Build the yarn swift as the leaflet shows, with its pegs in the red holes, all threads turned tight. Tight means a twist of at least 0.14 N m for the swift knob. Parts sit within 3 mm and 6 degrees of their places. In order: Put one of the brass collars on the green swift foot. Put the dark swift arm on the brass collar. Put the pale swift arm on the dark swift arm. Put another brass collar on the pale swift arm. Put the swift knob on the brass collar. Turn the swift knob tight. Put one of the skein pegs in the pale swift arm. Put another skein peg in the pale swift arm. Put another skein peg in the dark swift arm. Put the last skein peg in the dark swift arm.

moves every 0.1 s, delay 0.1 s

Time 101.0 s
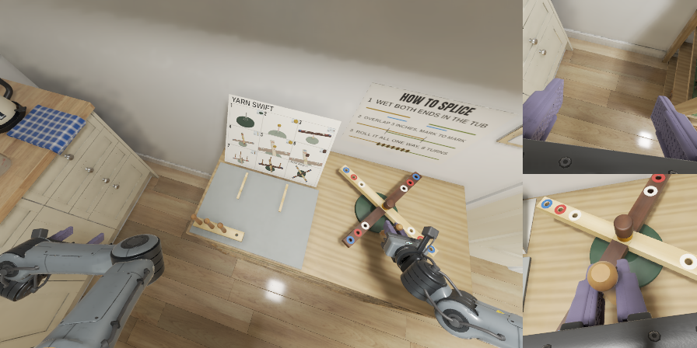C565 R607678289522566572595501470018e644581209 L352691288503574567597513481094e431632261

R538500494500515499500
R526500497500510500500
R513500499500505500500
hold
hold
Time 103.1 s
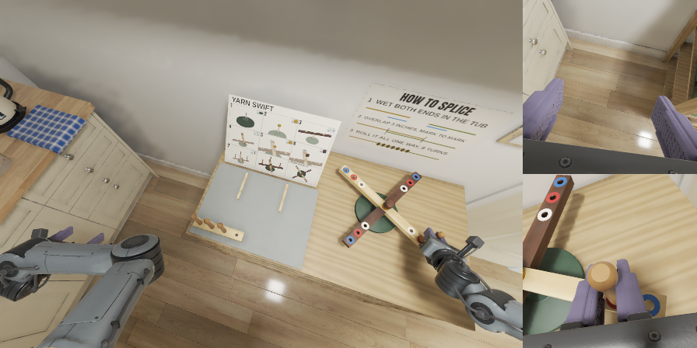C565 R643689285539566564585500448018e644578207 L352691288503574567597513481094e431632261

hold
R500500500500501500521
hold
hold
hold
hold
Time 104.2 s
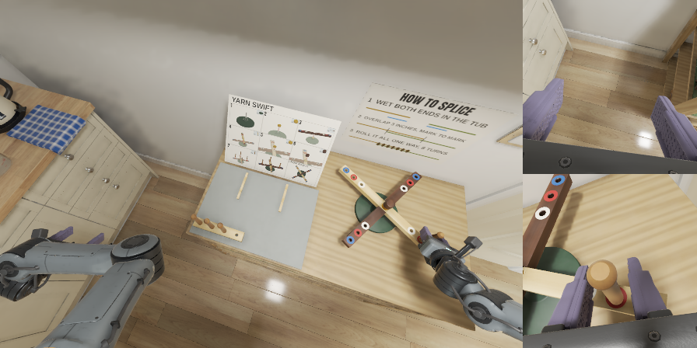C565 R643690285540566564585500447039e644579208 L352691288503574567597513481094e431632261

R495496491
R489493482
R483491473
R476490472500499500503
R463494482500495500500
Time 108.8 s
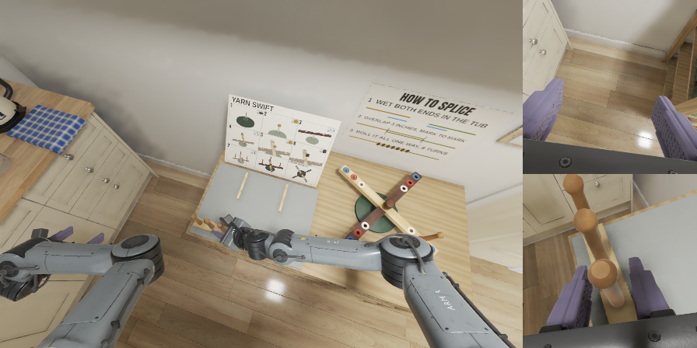C565 R460702295432562539550500587042e578628260 L352691288503574567597513481094e431632261

hold
hold
hold
hold
hold
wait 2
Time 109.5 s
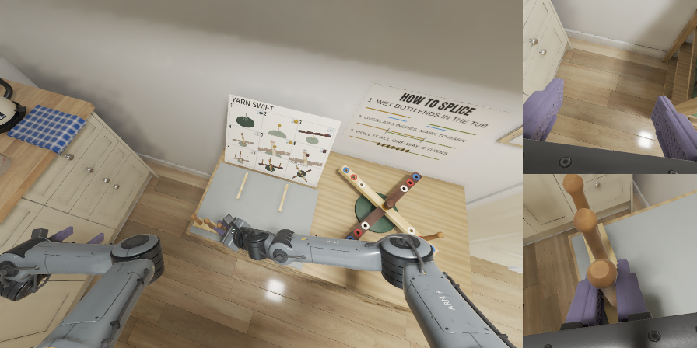C565 R461702295432562539550500587018e578628260 L352691288503574567597513481094e431632261

R500498500
R500489500
R501479501
R505470503e512486510
R511467506500502500500
R528477513500506500500
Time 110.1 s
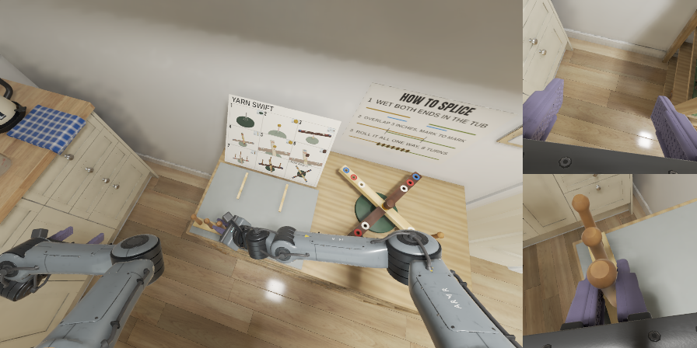C565 R461694296432562539550500587018e582624262 L352691288503574567597513481094e431632261

R545490520500510500500
R553495524500513500500
R554495525500514500500
R554495524500515500500
R556495523500516500500
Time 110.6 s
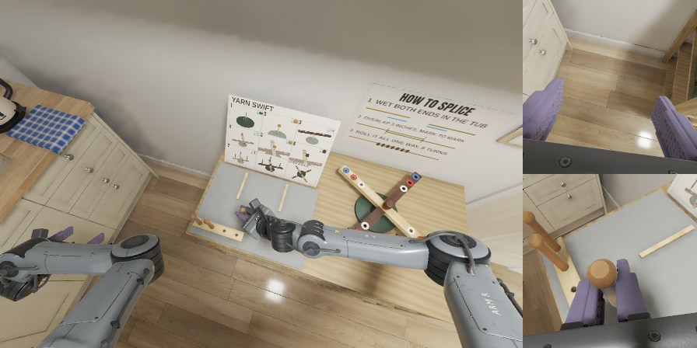C565 R485686306441562551565500576018e599618259 L352691288503574567597513481094e431632261

R556495523500518500500
R556495523500519500500
R555494522500519500500
R556493523500519499500
R556493523500519499500
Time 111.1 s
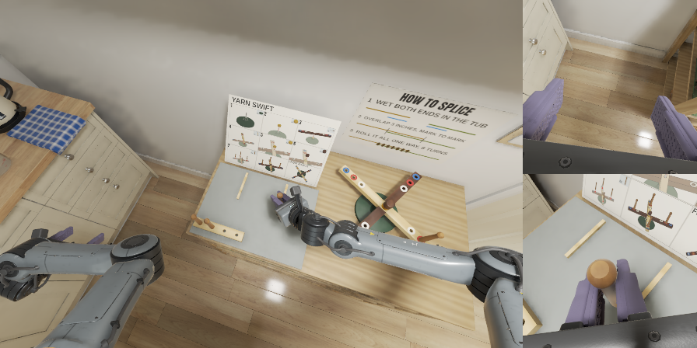C565 R516683319461563568587501549018e614613250 L352691288503574567597513481094e431632262

R556493522500519500500
R556494521501518500500e516488491
R557494520500517500500
R557494521500516500500
R555496521500515499500
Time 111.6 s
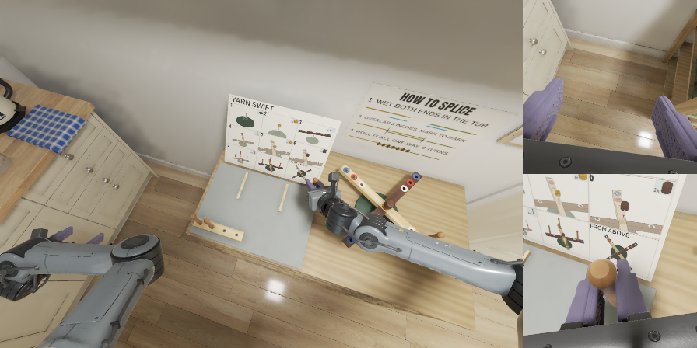C565 R548679330487563577599501517018e624606244 L352691288503574567597513481094e431632261

R551498520500514500500
R546498517500512500500
R535498512500508500500
R524499509500505500500
R512500505500503499500
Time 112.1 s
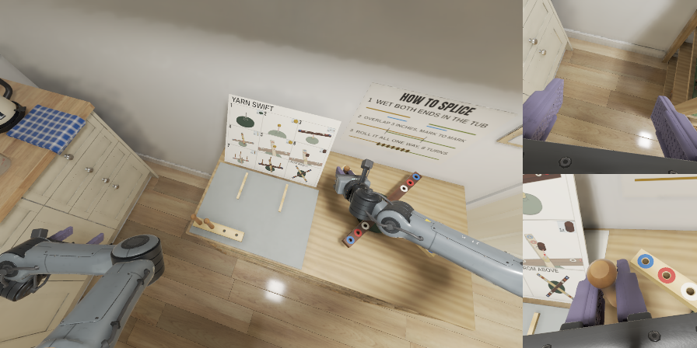C565 R574678340505563578600500493018e628602240 L352691288503574567597513481094e431632261

hold
hold
hold
R510500504
R522500509
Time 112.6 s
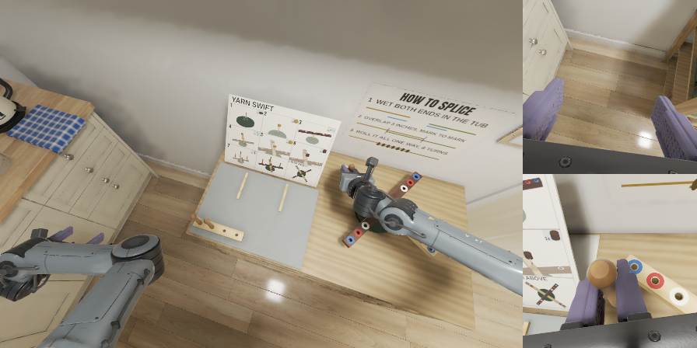C565 R577678341508563578600500491018e628602240 L352691288503574567597513481094e431632261

R531501512
R533502512
R525506509
R514510506
R505513502
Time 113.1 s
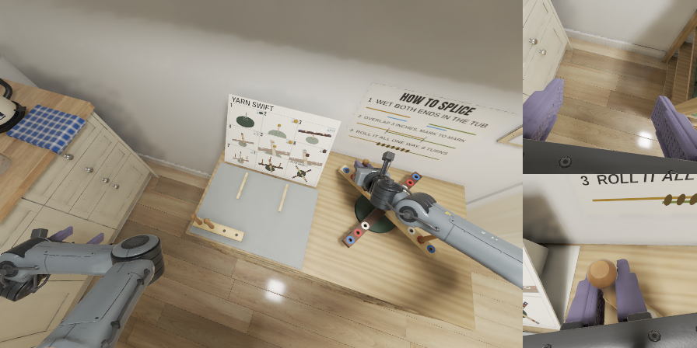C565 R592679347508563578600500491018e630599238 L352691288503574567597513481094e431632261

R501514500
R500514500
R500512500
R500511500
R500510500
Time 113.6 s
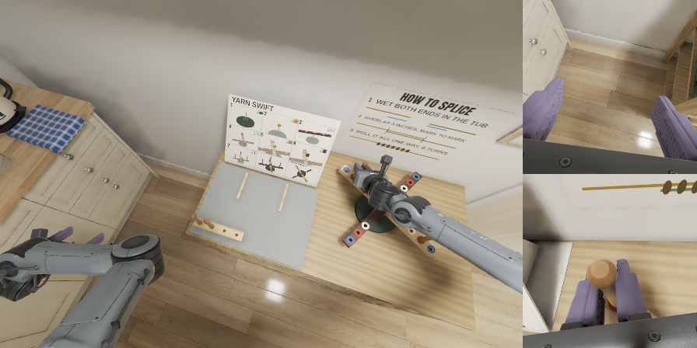C565 R593686347508563578600500491018e628603239 L352691288503574567597513481094e431632261

R500506500
hold
hold
R500500500500500501521
hold
R500500500500500500500
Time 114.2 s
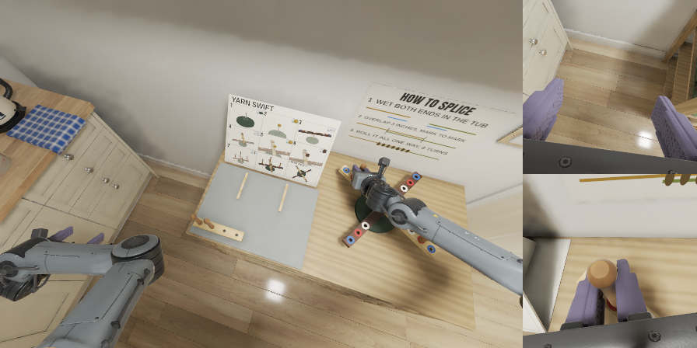C565 R593689347507562578600500491018e627604240 L352691288503574567597513481094e431632261

hold
hold
hold
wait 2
R499497489
R498493478
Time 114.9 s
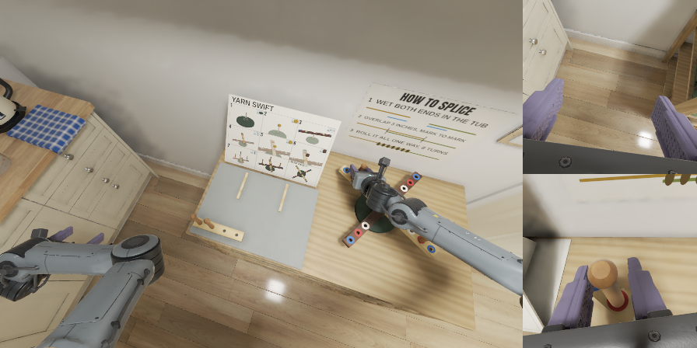C565 R593689347507562578600500491039e627604240 L352691288503574567597513481094e431632261

R497491468e514487484
R491489465500499500500
R474493470500495500500
R457500477500491500500
R445503482501489500500
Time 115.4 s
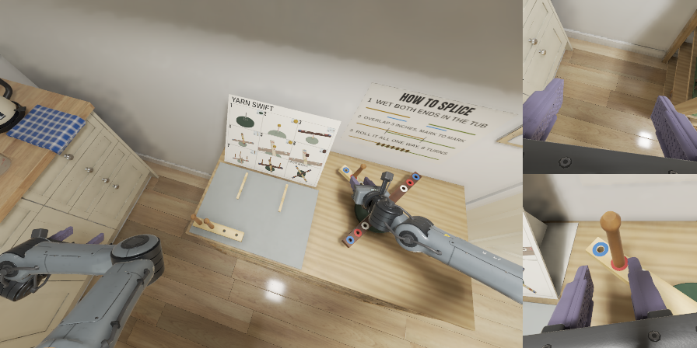C565 R587685332505563578600500494039e633599232 L352691288503574567597513481094e431632261

R443504484501488500500
R442505484500488500500
R441504484500487500500
R441504484500487500500e484514514
R442504484501486500500
